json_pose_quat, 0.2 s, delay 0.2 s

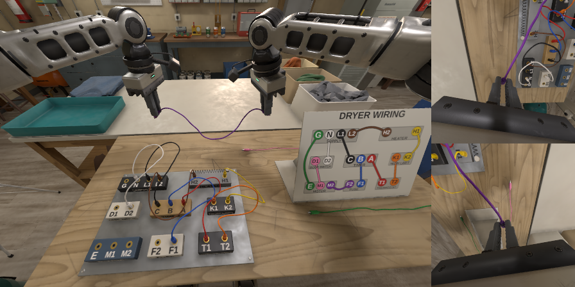R 522 -160 1049, 6 -25 -97, 98 21 1, 11. L 519 191 1047, 0 1 -100, -98 19 0, 11. Base. Head 0 45. Camera 121 0 1295, 71 0 -71, 0 -100 0
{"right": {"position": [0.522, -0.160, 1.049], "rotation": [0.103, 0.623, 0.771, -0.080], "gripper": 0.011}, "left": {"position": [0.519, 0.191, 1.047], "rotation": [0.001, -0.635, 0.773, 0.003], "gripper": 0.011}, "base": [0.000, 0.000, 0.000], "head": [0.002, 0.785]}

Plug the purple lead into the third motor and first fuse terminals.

{"right": {"position": [0.499, -0.101, 1.053], "rotation": [0.002, 0.766, 0.642, 0.003], "gripper": 0.000}, "left": {"position": [0.501, 0.189, 1.049], "rotation": [-0.082, -0.662, 0.742, -0.066], "gripper": 0.000}}
